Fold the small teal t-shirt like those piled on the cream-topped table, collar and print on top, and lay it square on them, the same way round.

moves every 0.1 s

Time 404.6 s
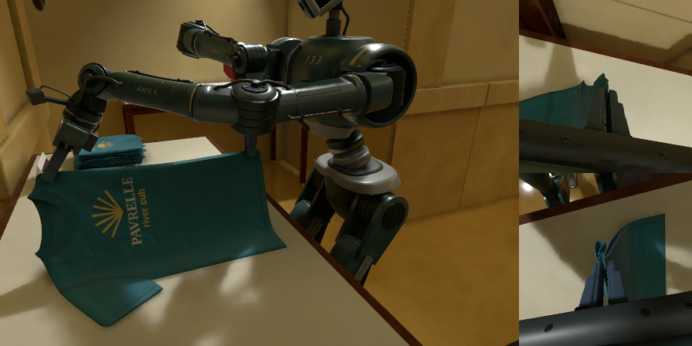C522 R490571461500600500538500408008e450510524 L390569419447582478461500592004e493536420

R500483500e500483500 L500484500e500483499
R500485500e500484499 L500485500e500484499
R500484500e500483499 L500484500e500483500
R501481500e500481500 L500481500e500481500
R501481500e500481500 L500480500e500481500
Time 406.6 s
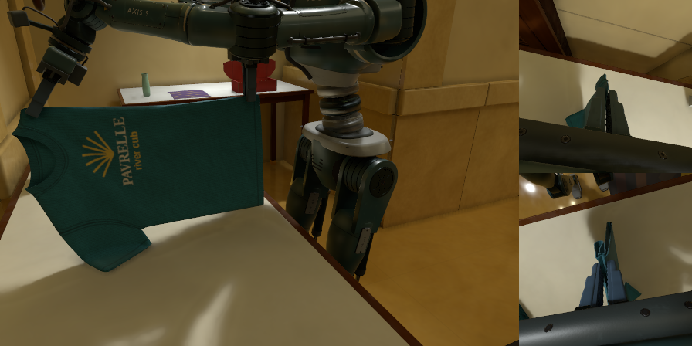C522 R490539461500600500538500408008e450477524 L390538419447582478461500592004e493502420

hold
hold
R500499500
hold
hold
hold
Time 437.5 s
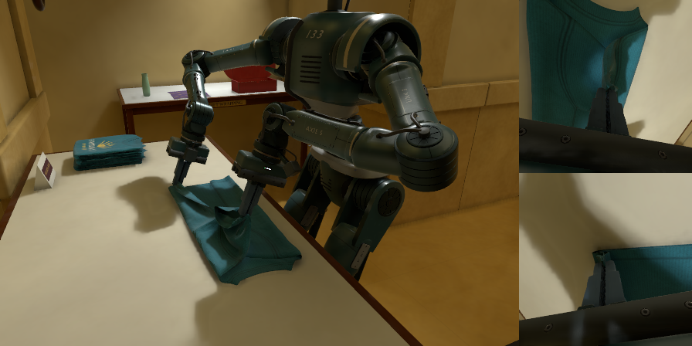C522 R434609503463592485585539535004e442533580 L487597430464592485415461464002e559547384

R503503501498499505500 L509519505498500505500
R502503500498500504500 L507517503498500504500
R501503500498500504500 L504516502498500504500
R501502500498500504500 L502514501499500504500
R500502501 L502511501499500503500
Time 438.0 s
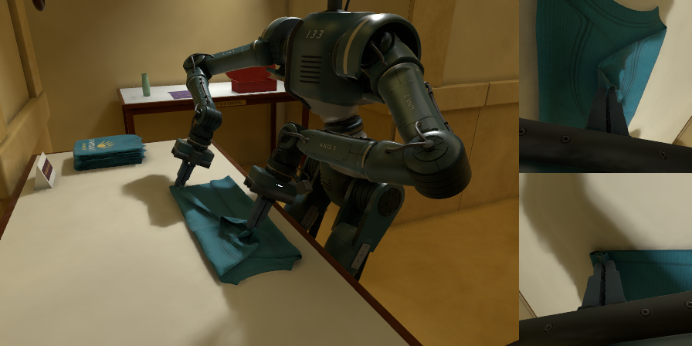C522 R435610503456588482581548534004e443536581 L491606431456588482419453466002e564551385

R500502501499500502500 L501509500499500502500
L500507500499500502500
R500501500500500501500 L500504500
L500502500
hold
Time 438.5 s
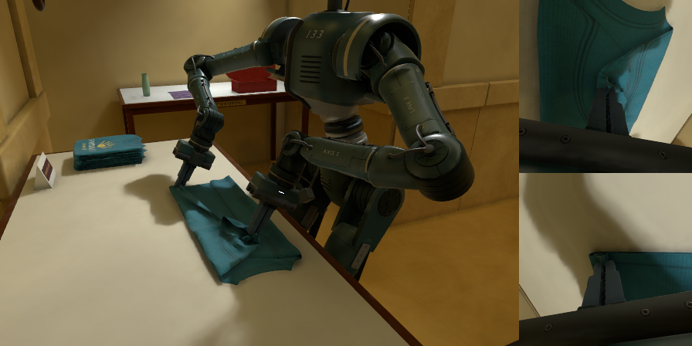C522 R435611503454587481580550533004e443536582 L491609431454587481420450467002e565552386

hold
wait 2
L501500500
R501500500500500499500 L502500501
R501500500501500498500 L504500502
R500500500501500497500 L505500502
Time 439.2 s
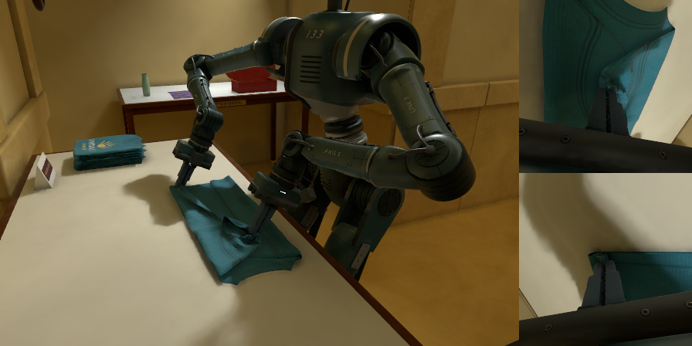C522 R435611503456588482581548534004e443536582 L492610432454587481420450467002e566552386

R500500500501500496500 L506500502
R501500500502500496500 L506500503
R501500500502500497500 L507500504
R500500500501500497500 L507500503
R500500501501500496500 L506500503
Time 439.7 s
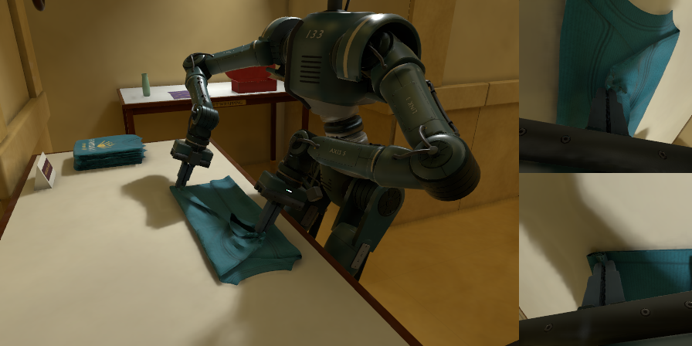C522 R435611503462591484584541535004e442535581 L496609434454587481420450467002e567552386

R500500501502501496500 L505500503
L504500502
R501500500501500499500 L503500501
hold
R500500500
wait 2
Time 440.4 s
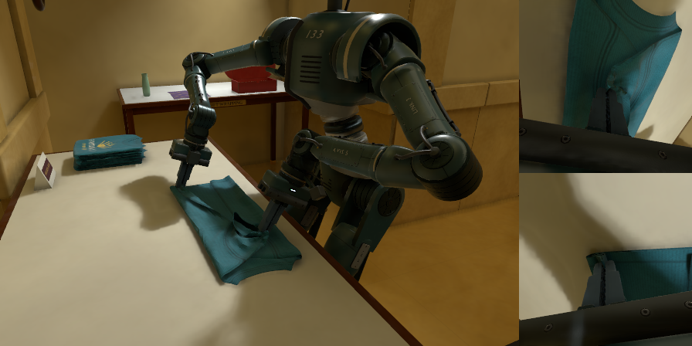C522 R436611503465593486586538535004e442534580 L497609434454587481420450467002e568552386

L499498500
R499500500500500499500 L499496499e496495498
L497493499501500499500e495494497
R499499500500500499500 L496490498501500498500
R499498499501500498500 L494487497501500497500
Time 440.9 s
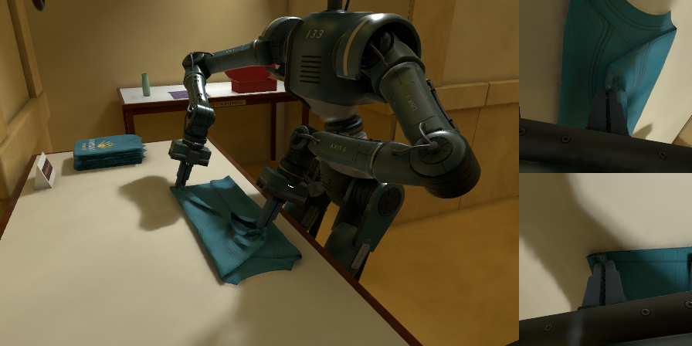C522 R435611503466593486586536535004e442534581 L496607434455587482419452466002e567550385

R498498499501500497500 L492485495501500497500
R497498499501500497500 L489483495501500496500
R496498499501500497500 L487482494501500496500
R496498498501500497500 L484481493502500496500
R496498498502500496500 L482482492502500495500
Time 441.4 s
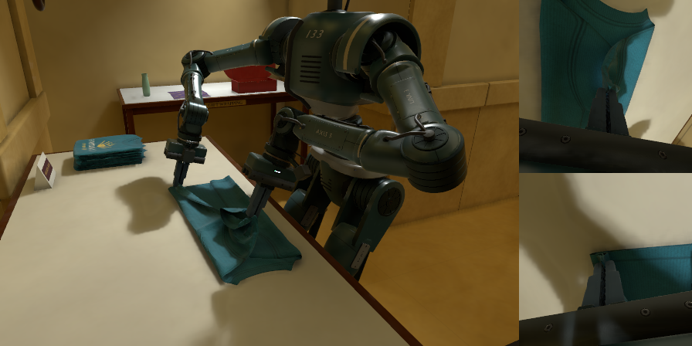C522 R434610503472595488588531536004e442533580 L490597431462591484416458465002e561547384

R495498498502500496500 L479483491502500494500
R495498498502500495500 L477485490503500493500
R495498498502500495500 L474487489503500492500
R494498498502500495500 L471488488503500492500
R494498498502500495500 L470489488503500492500
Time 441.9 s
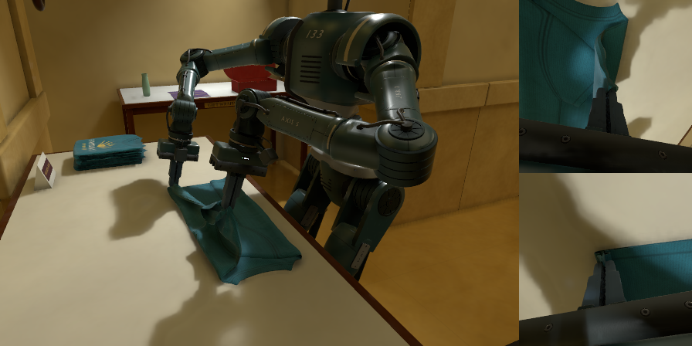C522 R431609501480598492590521537004e441531577 L476589425474596490411472463002e548545384

R494499498502500494500 L470491488503500492500
R495500498503500495500 L472495489503500493500
R495500498502500495500 L475500490503500494500
R495500498502500496500 L477505491502500494500
R496501498502500496500 L478508491502500494500
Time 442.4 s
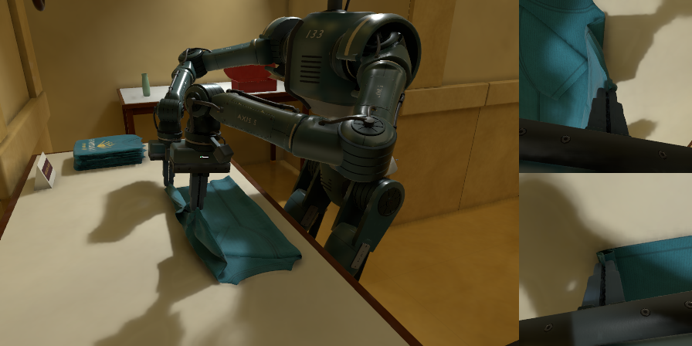C522 R428608500490599496592511538004e440531574 L462587419488599496409487462002e534544388

R496502498501500496500 L479511492502500495500
R496502499501500496500 L481512492502500495500
R496502499502500496500 L484512494501500496500
R496502499 L486512495501500497500
R497502499501500498500 L489511496
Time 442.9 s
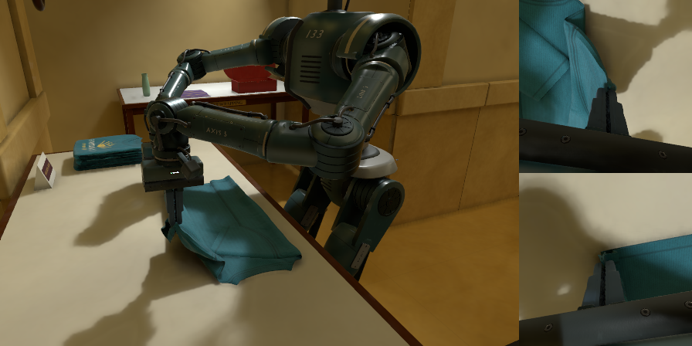C522 R426610499496600499592504539004e440532571 L452594415497600499408497461002e525546393

R498502499501501498500 L492510496500500499500
R498502499501500498500 L494509497500500498500
R498502499e499498495 L495508498
R499501499500500499500 L496505499501500499500
R499500500 L498504499
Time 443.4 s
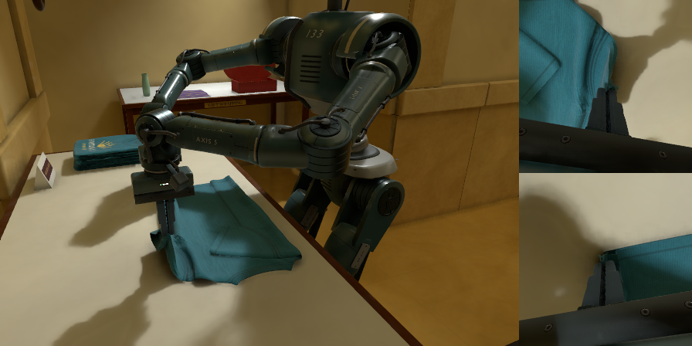C522 R425610499499600500592501538004e439531569 L449598414499600500408500461002e522546396

hold
hold
hold
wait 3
L502499501
R500500500500500501500 L503498501499500501500
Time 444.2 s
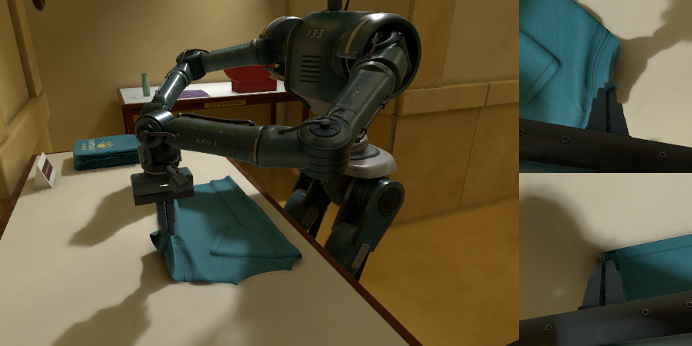C522 R425611499499600500592501538004e439531569 L449599414499600500408499461002e522547396

R501499500499500502500 L505498502499500502500
R502499501499500502500 L507498503499500503500
R503499501499500503500 L509497504499500504500
R504499501499500504500 L512496504498500505500
R505498502498500504500 L514497506498500506500
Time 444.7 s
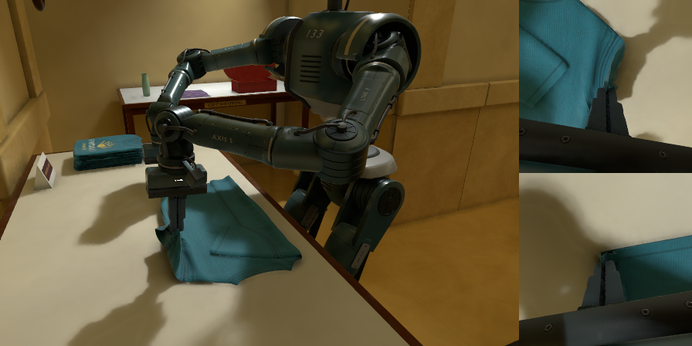C522 R426610499493600498592507538004e440531571 L454597416491600497408491462002e528547392

R504498502498500505500 L516497506498500506500
R504499502498500506500 L517499507497500507500
R505500502497500506500 L517500506496500508500
R505501502497500507500 L518502507496500509500
R505501502497500507500 L518502507496500510500e524499492
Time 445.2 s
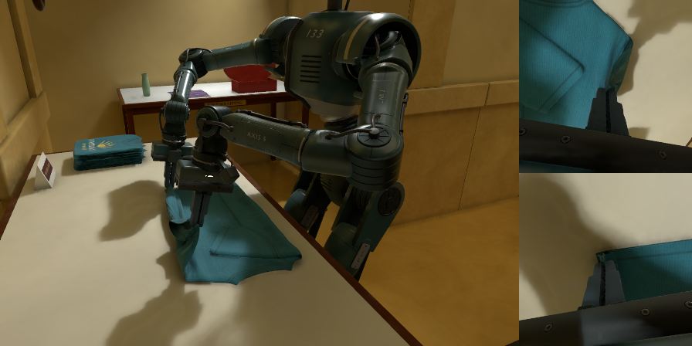C522 R429610501481598493591520537004e440531575 L463597420476597490411474463002e540548388

R504500501497500507500 L518504507496500510500e523499493
R504500502497500508500 L518506507497500510500
R504501502497500508500 L517506507497500510500
R504501502497500507500 L517506507496500510500
R504502502497500507500 L518509508496500510500
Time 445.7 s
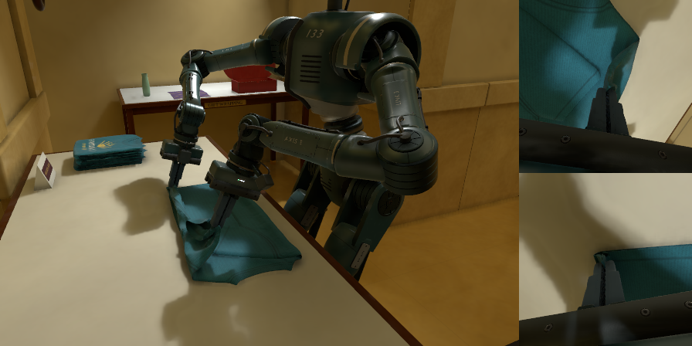C522 R431610502468594487587535536004e441532579 L473600424458589483418455466002e552549385

R505502502497500508500 L518511508496500510500
R505501501497500508500 L517511507496500509500
R504501501497500507500e501502501 L516510506497500508500
R503502501498499505500 L513509505498500506500
R503501500498499504500 L511509504498500504500
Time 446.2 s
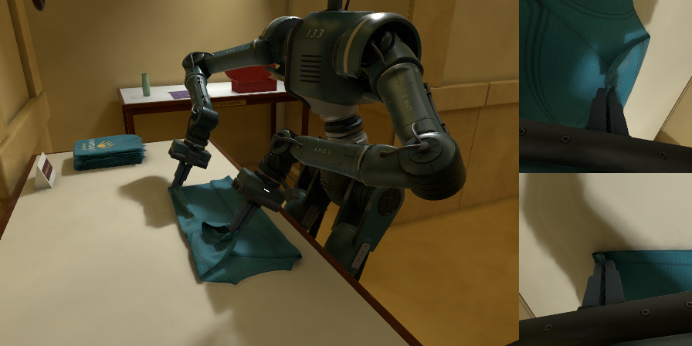C522 R433611502457588482582547534003e442534580 L481606427446581478425441469002e562551386

R503501501499500503500 L509508504499500503500
R502500501499500502500 L506506503499500502500
R501500501499500502500 L504505502499499502500
L503503501
R500501500
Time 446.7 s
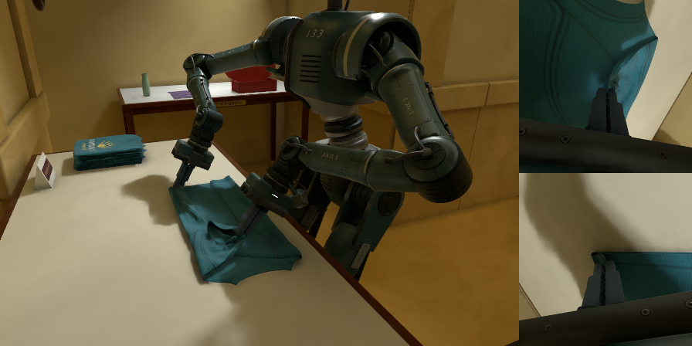C522 R434611503454587481580550533003e443535581 L484608429443579476428438469002e565553387

hold
hold
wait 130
R500500500501500499500 L501500501501500499500
R501500500502500497500 L502500501501500497500
R501499500502500494500 L503501501502500495500
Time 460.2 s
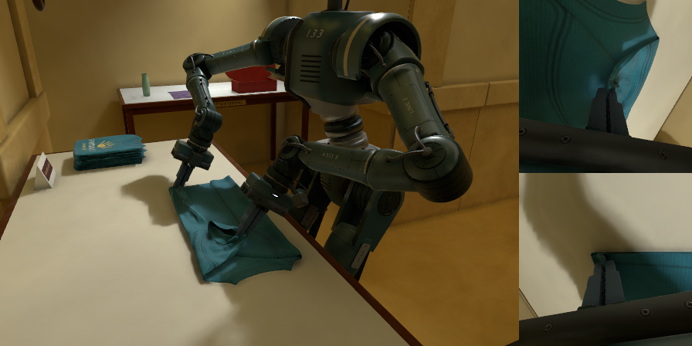C522 R434611503455587482581549534003e442535580 L485608429444580477427439469002e565553387

R501499501503500492500 L503501501503501493500
R501500501504500491500 L504501501503501493500
R501501500503500492500 L504501502502500493500
R501500500502500493500 L504501502502500494500
R501500501502500495500 L502500501502500496500
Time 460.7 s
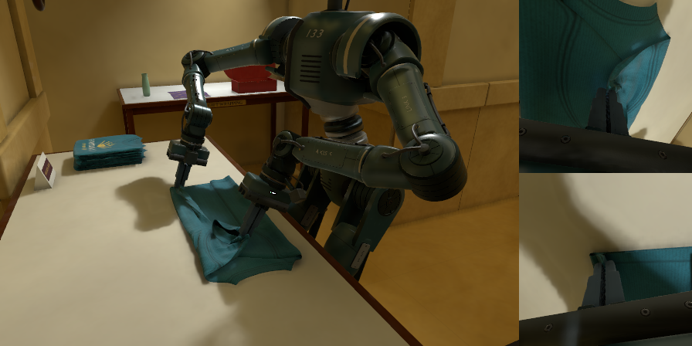C522 R435611503469594487587533536003e442532580 L487609430455587482419451466002e563552386

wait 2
R500500500
hold
L501500500
R500500500500500499516 L501500500500500499518
R501500501501500498500 L501500501501500497500
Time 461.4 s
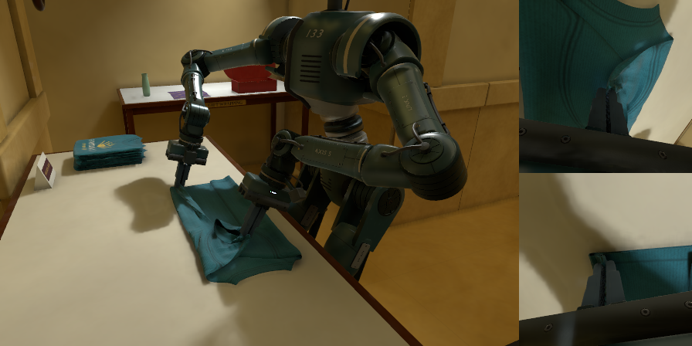C522 R435611503472595488588531537009e441532579 L487609430457588482418453466006e563552386

R501500501502501496500 L501500501502500495500
R502500501503500493500 L503500501503500492500
R503500501503500491500 L504500501504500490500
R503500501504500491500 L504500502505500489500
R503500501504500492500 L503500501504500489500
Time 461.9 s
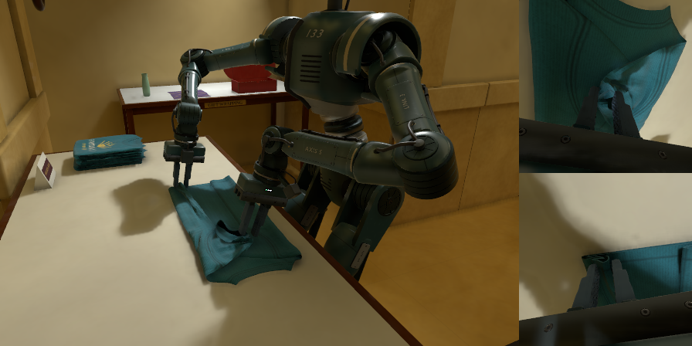C522 R436611504484599494591517538019e441531578 L489609430471595488412469463020e559551385

R502500501503500493500 L503500501503500491500
R502500501502500495500 L502500501503500494500
hold
L500500500500500499500
hold
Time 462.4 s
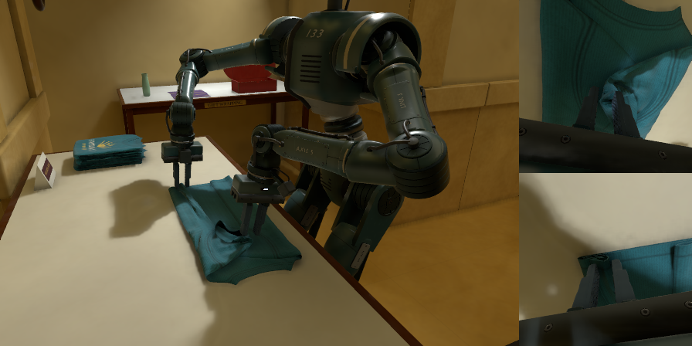C522 R437611504492600497592509538019e441531576 L490609431480598492410479462020e556551386

hold
R501501500500500499500 L501500500500500499500
R502501501 L502501501501500498500
R503500501501500498500 L503501502501500497500
R504500502501501497500 L505502503502500496500
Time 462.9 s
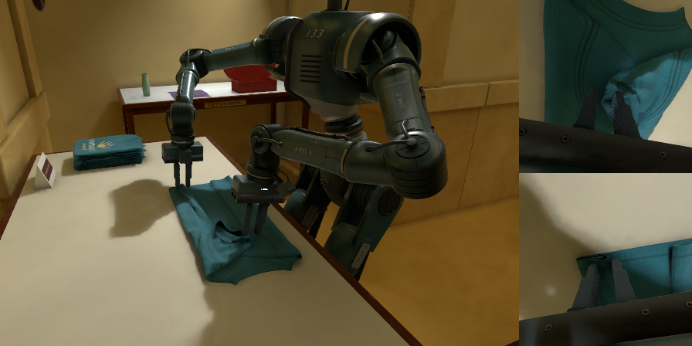C522 R438611504493600497592507538019e441531576 L490609431483598493409482462020e556551386

R506501502501501497500 L506502505502500495500
R508501504502500496500 L508502506503500493500
R509500504 L509502506503500494500
R509501503501500497500 L509502505502500495500
R509501503 L509501506
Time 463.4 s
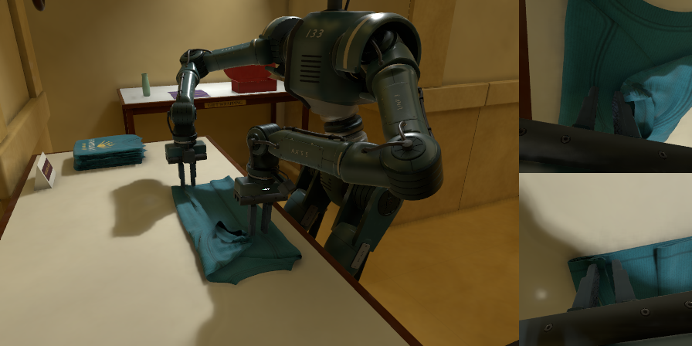C522 R442612506499600500592501538020e441532577 L495610434493600498408493461020e555552386

R508501503e500498503 L508501506501500498500
R509501504e500498502 L509501506501500498500
R509500504e500498501 L509501506501500498500
R508500503e501500503 L508501506501500498500e499498499
R507501503e501501503 L508501506500500498500
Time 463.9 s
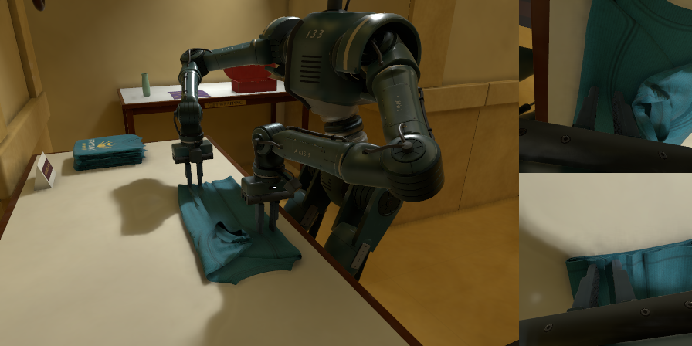C522 R447612508500600500592500538020e441531578 L499611438497600500408497461020e555552386

R507501503 L507500505500500498500
R506501503 L506500504
R504501502 L504500503501500499500
R503500501 L502500502
hold
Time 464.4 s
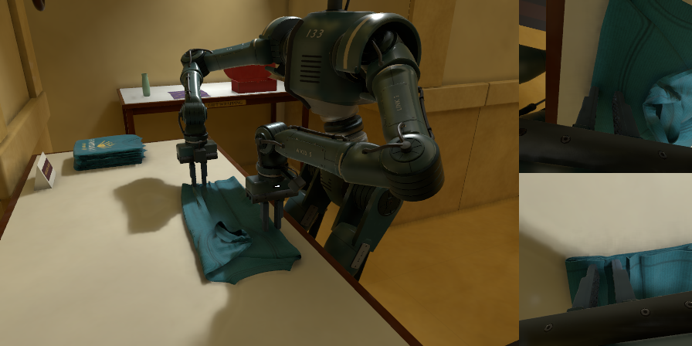C522 R449612509500600500592500538020e441532579 L502611440499600500408500461020e555552386

hold
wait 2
R499500500
R497500499
R495500498
R494500498
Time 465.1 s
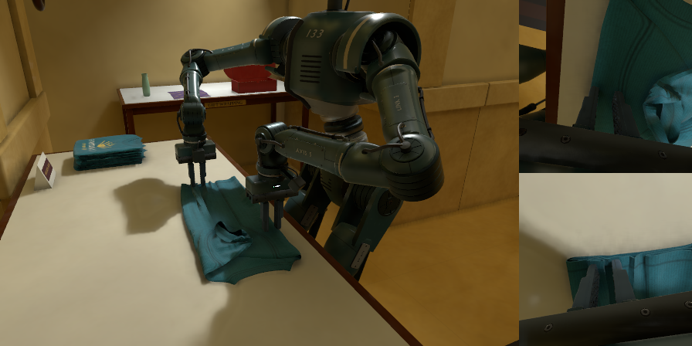C522 R448612509500600500592500538019e441531579 L502611440500600500408500461020e555552386

R493500498
R491500498
R491500497
R491500497
R491500497
